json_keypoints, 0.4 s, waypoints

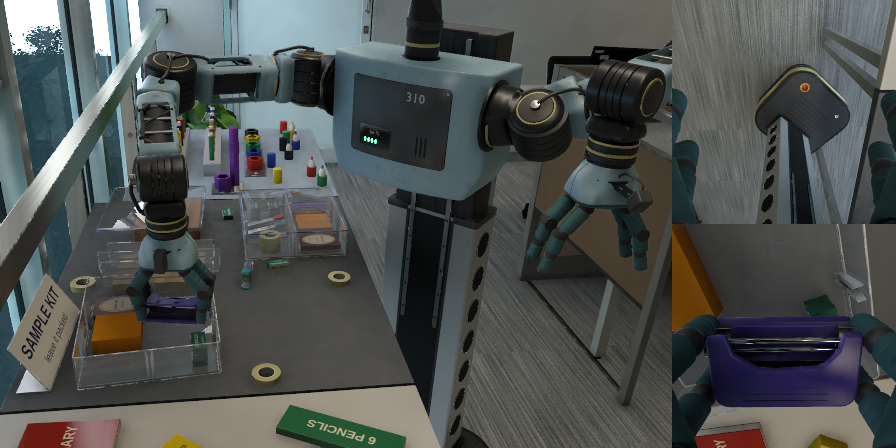R 522 -149 890, -1 0 -100, -54 84 1, 76, tips 19 -46 131, 19 47 131, -19 47 131, -19 -46 131. L 272 390 1063, 0 0 -100, 67 -74 0, 112, tips 19 66 131, 19 -66 131, -19 -66 131, -19 66 131. Base. Camera 1092 544 1451, -75 -51 -42, -58 81 4
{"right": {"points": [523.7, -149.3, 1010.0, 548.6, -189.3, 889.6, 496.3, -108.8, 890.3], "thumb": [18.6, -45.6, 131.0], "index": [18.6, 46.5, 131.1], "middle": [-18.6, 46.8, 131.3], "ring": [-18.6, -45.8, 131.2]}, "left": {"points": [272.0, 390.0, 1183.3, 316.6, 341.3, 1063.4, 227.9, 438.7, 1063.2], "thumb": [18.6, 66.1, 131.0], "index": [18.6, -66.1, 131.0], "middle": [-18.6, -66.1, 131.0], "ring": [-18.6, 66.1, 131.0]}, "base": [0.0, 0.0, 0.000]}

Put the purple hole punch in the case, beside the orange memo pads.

{"right": {"points": [591.9, -182.3, 998.0, 622.3, -209.2, 878.0, 561.4, -155.2, 878.1], "thumb": [18.6, -33.8, 130.9], "index": [18.6, 27.4, 130.8], "middle": [-18.6, 28.8, 131.1], "ring": [-18.6, -27.9, 130.9]}, "left": {"points": [272.1, 390.3, 1183.1, 316.6, 341.5, 1063.1, 227.9, 438.9, 1063.0]}, "base": [0.1, 0.1, 0.000]}
